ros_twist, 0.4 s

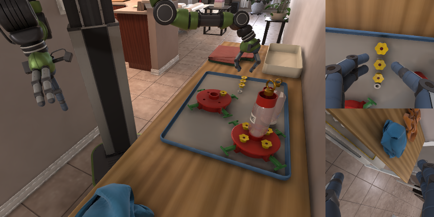R 492 -148 229, 64 11 -76, 77 -4 64, 126, tips 0 -75 146, 12 74 147, -12 74 147. L 267 683 85, 1 -1 -100, 71 70 0, 39, tips 0 29 146, 12 -27 147, -12 -27 147. Base. Camera 1016 -7 510, -78 25 -57, 33 94 -5

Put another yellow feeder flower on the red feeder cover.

right_twist: {linear: {x: -0.001, y: 0.001, z: 0.001}, angular: {x: 0.00, y: 0.00, z: 0.00}}
right_gripper: {position: 0.126}
right_thumb: {thumb_x: 0.000, thumb_y: 0.000, thumb_z: 0.000}
right_index: {index_x: 0.000, index_y: 0.000, index_z: 0.000}
right_middle: {middle_x: 0.000, middle_y: 0.000, middle_z: 0.000}
left_twist: {linear: {x: -0.003, y: 0.010, z: -0.025}, angular: {x: 0.00, y: 0.01, z: 0.03}}
left_gripper: {position: 0.039}
left_thumb: {thumb_x: 0.000, thumb_y: 0.000, thumb_z: 0.000}
left_index: {index_x: 0.000, index_y: 0.000, index_z: 0.000}
left_middle: {middle_x: 0.000, middle_y: 0.000, middle_z: 0.000}
cmd_vel: {linear: {x: 0.000, y: 0.000}, angular: {z: 0.000}}
